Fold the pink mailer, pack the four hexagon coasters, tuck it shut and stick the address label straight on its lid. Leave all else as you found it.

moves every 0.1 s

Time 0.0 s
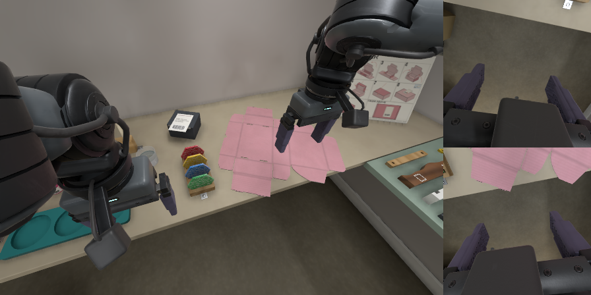C548 R541574322500600500595500530094e591505266 L458576280500600500595500530094e422492207 E482548

hold
B500497500
B500489500
B501477500
B501466500
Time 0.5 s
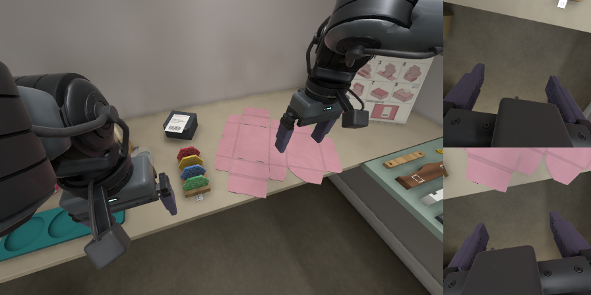C548 R541574322500600500595500530094e589505266 L458576280500600500595500530094e421492206 E482548

B501457500
B501449500
B501443500
B502438500
B502436500
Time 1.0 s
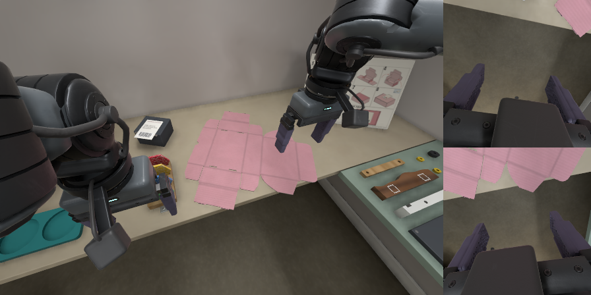C548 R541574322500600500595500530094e591505266 L458576280500600500595500530094e422492207 E482548

B502436500
B501437500
B501440500
B501446500
B501454500
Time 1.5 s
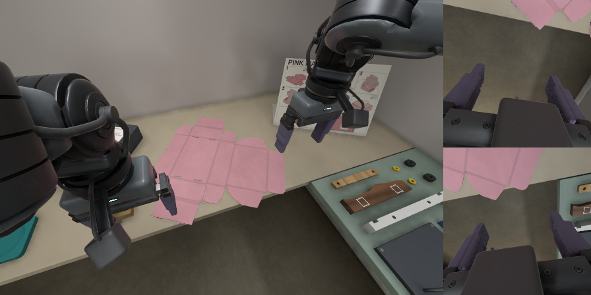C548 R541574322500600500595500530094e588506265 L459576280500600500595500530094e420492206 E482548

B501462500
B501472500
B501483499
B500493499
hold
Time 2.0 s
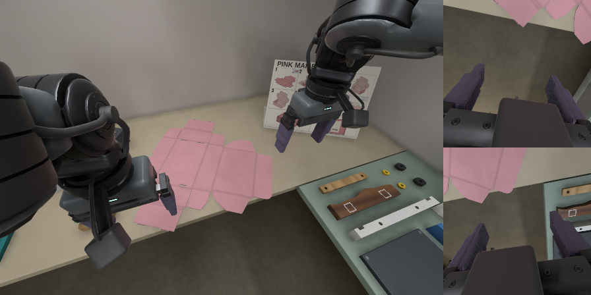C548 R541574322500600500595500530094e591506266 L458576280500600500595500530094e422492207 E482548

hold
hold
hold
hold
hold
E508507
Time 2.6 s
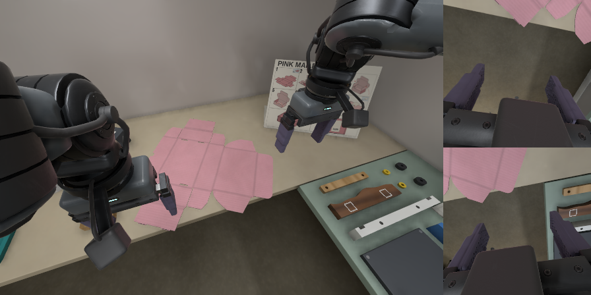C548 R541574322500600500595500530094e591505266 L458576280500600500595500530094e422492207 E482548

E530524
E556544
E570554
E561547
hold
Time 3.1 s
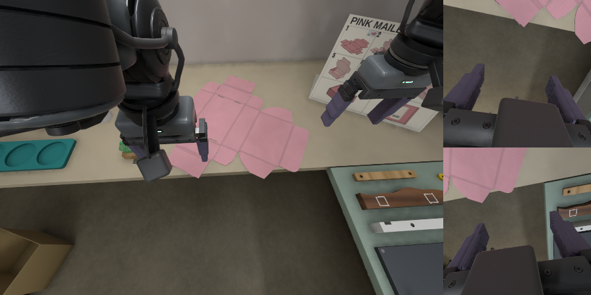C561 R564570309500600500600500502094e597502241 L473573291500600500600500502094e418488231 E498560

hold
hold
hold
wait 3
R500499500 L500499500
R500496500e500496500 L500496500e500496500
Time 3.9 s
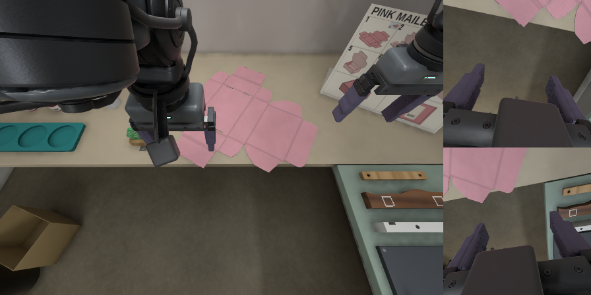C562 R567570307500600500600500499094e597501238 L475572292500600500600500499094e418488234 E500562

R500491500e500490500 L500491500e500490500
R500486500e501485500 L500486500e500485500
R500482500e500482500 L500482500e500482500
R500477500e499479500 L500477500e500480499
R500473500e497477499 L500473500e501479497
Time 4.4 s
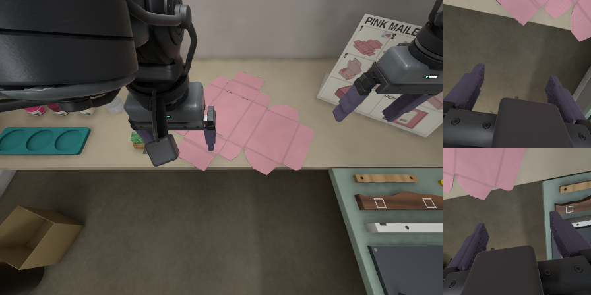C562 R567569307500600500600500499094e596501238 L475571292500600500600500499094e418488234 E500562

R500476500e498478499 L500476500e501479498
R500481500e500480500 L500480500e500480500
R500482500e500481501 L500481500e500480501
R500480500e500480500 L500480500e500480500
R500481500e501480500 L500481500e500480501
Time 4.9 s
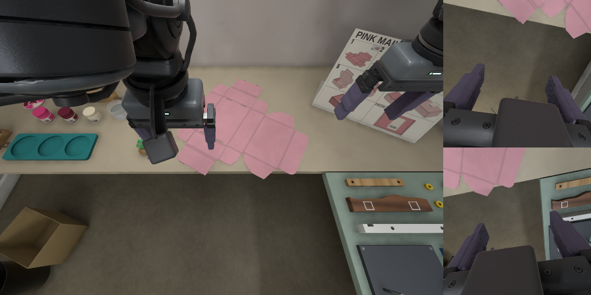C562 R566568307500600500600500499094e596501237 L475570292500600500600500499094e418488233 E500562

R500480500e501480500 L500481500e500480501
R500479500e500480500 L500479500e500480500
R500480500e500480500 L500480500e500480500
R500481500e500480500 L500480500e500480500
R500481500e501481500 L500481500e500480501
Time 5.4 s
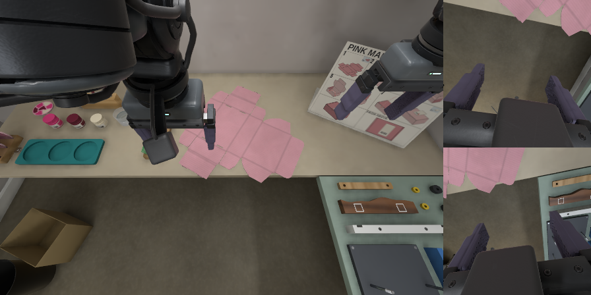C562 R566568307500600500600500499094e596501237 L475570292500600500600500499094e418488233 E500562

R500481500e500480500 L500481500e500480500
R500480500e500480500 L500481500e500480500
R500479500e499480500 L500479500e501480500
R500480500e500480500 L500480500e500480500
R500481500e500480500 L500481500e500480500
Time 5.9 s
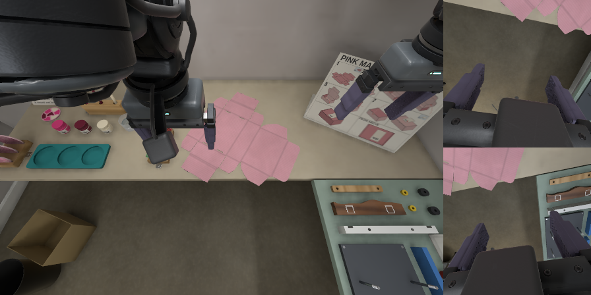C562 R566568307500600500600500499094e596501237 L475570292500600500600500499094e418488233 E500562

R500480500e500480500 L500480500e500480500
R500480500e500480500 L500480500e500480500
R500481500e501481500 L500481500e500480501
R500484500e502482501 L500484500e500481502
R500489500e503485501 L500488500e499484503
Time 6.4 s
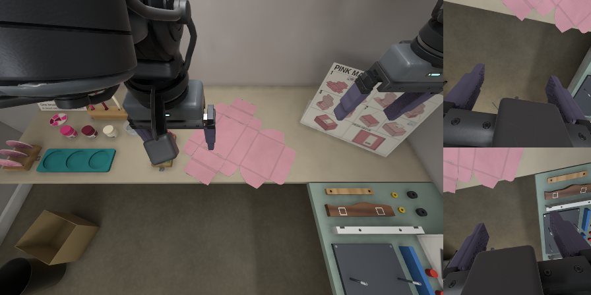C562 R566569307500600500600500499094e596501237 L475571292500600500600500499094e418488234 E500562

R500494500e502492501 L500494500e499491502
hold
R500499500
hold
hold
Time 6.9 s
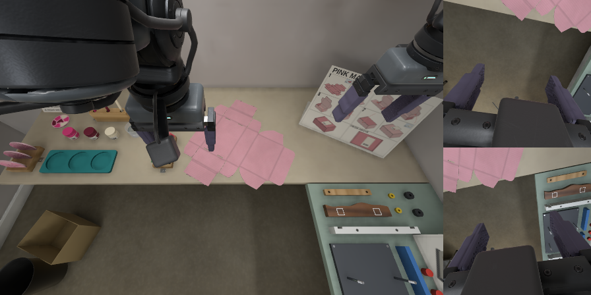C562 R567570307500600500600500499094e597501238 L475572292500600500600500499094e418488234 E500562

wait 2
L501500501
L503501501500499499500
L506503501
L508504501499499498500
L511505502498498497500
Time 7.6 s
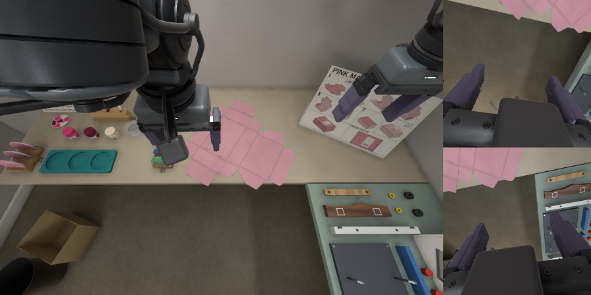C562 R567570307500600500600500499094e597501238 L478574293502600499600498501094e418489236 E500562

L513506502498498497500
L515507502499497496500e498507517
L518508502498496495500e496509520
L520509502497496495500e497511521
L522510502497496494500e498513522
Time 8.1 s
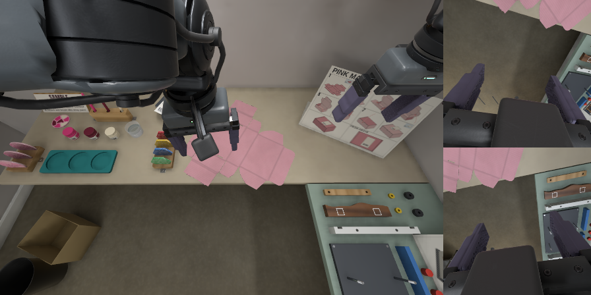C562 R567570307500600500600500499094e597501238 L488578294511599495599490508094e418493246 E500562

L524509501497494493500e497514523
L526509501496493492500e496516524
L528509501494493491500e497519526
L529509501494492491500e497522527
L530508501493490491500e497524528
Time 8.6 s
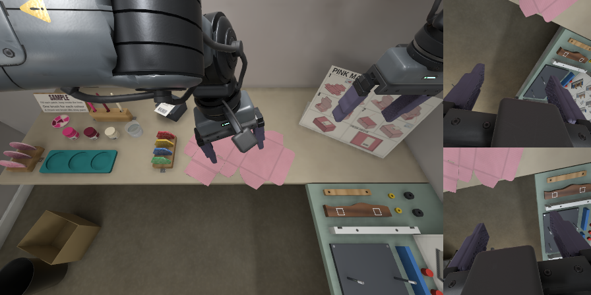C562 R567570307500600500600500499094e597501238 L502583294525596488595478521094e416503260 E500562

L531507501492489490500e496526528
L532505502491488489500e495529527
L531504503489487488500e495532526
L530503504488486488500e494535525
L529501506487485488500e495538525
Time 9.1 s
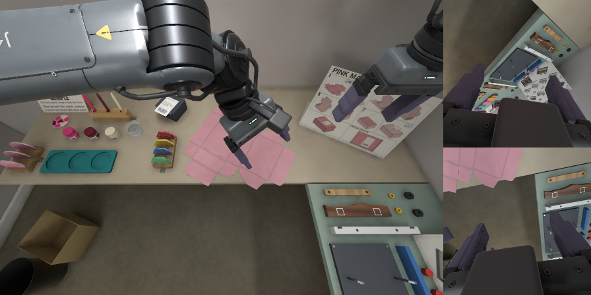C562 R567570307500600500600500499094e597501238 L521586296550584479579466552094e414520275 E500562

L528499508485484489500e495540523
L526498512483482488500e495541520
L523499515482481488500e493545518
L519499518480480489500e493548516
L516499522478479489500e494550513
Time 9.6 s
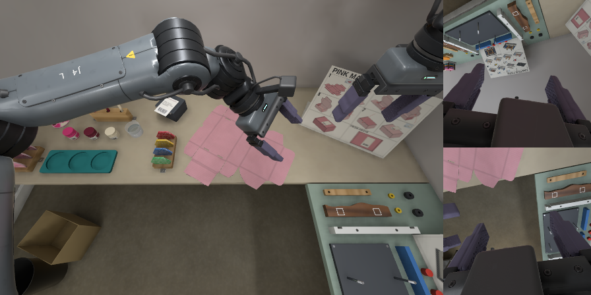C562 R567570307500600500600500499094e597501238 L534585304574562475547478586094e412544286 E500562

L512501526477479489500e494549509
L507504529476478490500e494550505
L502508533474478491500e494552503
L497512536473477491500e493552499
L491517539472477491500e492551495
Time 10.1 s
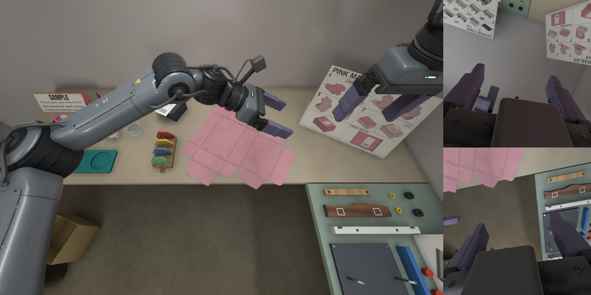C562 R567569307500600500600500499094e597501238 L535589322592537487505521598094e409571288 E500562

L486523541471477491500e492550491
L481530541470477492500e492550487
L477535540470477492500e492548484
L472542539470477493500e492547480
L467548536469476493500e493546478
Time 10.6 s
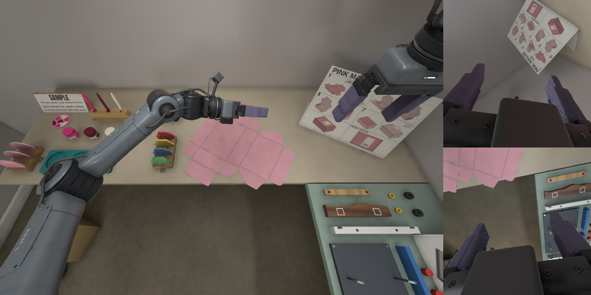C562 R567570307500600500600500499094e597501238 L524606342597524510476568569094e405598281 E500562

L464553534468476493500e494542476
L463556534466474492500e497539475
L464557537463469491500e503538476
L469552538462466490500e512534479
L478539538464465488500
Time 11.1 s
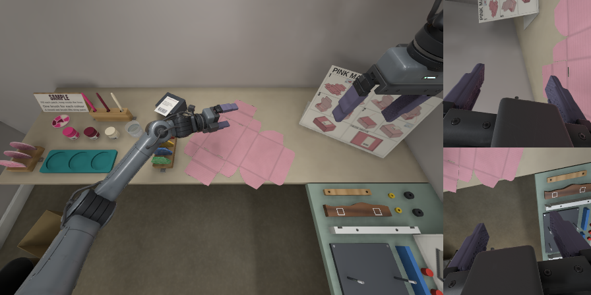C562 R567570307500600500600500499094e597502238 L504639365583529548475596484094e405620268 E500562

L487526536467465487500
L493518531469466486500
L496512526472468486500
L498509520474470486500
L499507515476472486500
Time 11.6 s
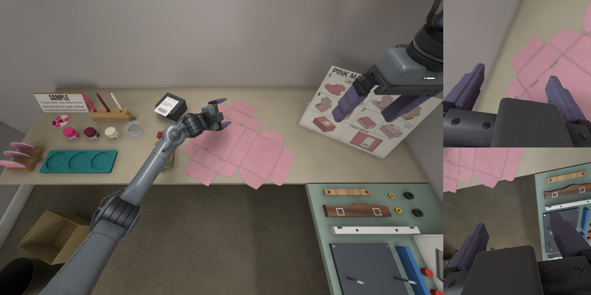C562 R567570307500600500600500499094e597501238 L500649379555545570526570434094e420628265 E500562

L501507510477473486500
L502508505479474487500e525502501
L502509500480476488500e522500501
L501510497481478489500e521500500
L502510495483480490500e520500499
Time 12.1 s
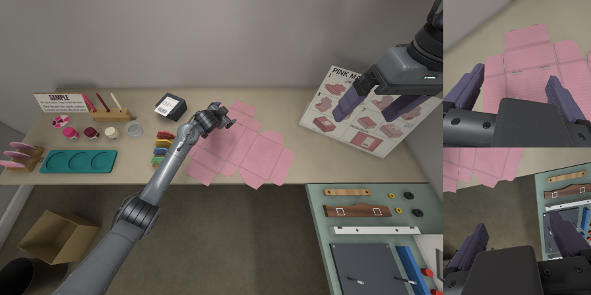C562 R567570307500600500600500499094e597501238 L500654380535563569570531436094e434629265 E500562

L502510493484482491500e518500498
L503509492486484492500e517499499
L503509492488486493500e514499499
L503508491489488495500
L502506492491490496500
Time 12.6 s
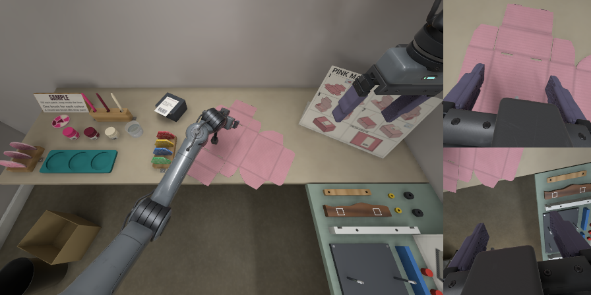C562 R567570307500600500600500499094e597501238 L502659375526575560588506454094e443629264 E500562

L503504493493492496500
L502504495494494498500
L501502497496496499500
L500500499
hold
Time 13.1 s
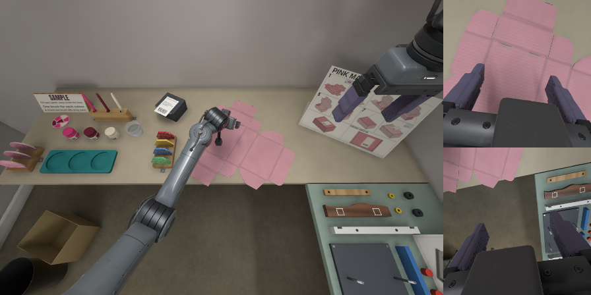C562 R567570307500600500600500499094e597501238 L502661373524579557592500461094e446628264 E500562

hold
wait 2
R500501500500499501500
R500504499499498502500
R499509497497495504500
R498513495496492507500e508505499
